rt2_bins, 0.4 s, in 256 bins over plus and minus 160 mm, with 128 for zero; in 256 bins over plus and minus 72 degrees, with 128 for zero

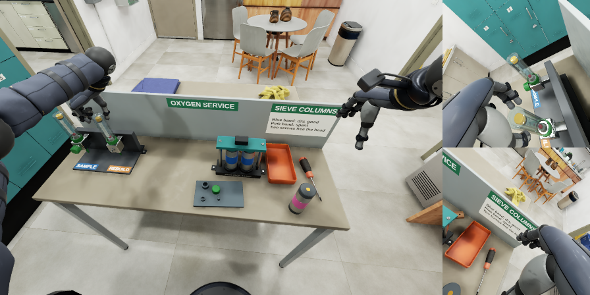R 504 -290 1203, 0 0 -100, 100 0 0, 96, tips 15 -12 123, 21 106 124, 4 106 125, -13 107 122, -28 104 102. L 610 487 1102, 1 0 -100, 24 -97 0, 44, tips 15 -17 124, 24 -76 125, 6 -77 126, -10 -40 66, -21 -39 59. Base. Camera 129 6 1514, 67 5 -74, 8 -100 0

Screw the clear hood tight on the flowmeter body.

0 128 128 128 128 128 128 0 128 128 128 128 128 128 128 128 128 128 128 128 128 128 128 128 127 128 128 128 165 137 128 128 128 128 128 128 128 128 128 128 128 128 128 128 128 128 128 128
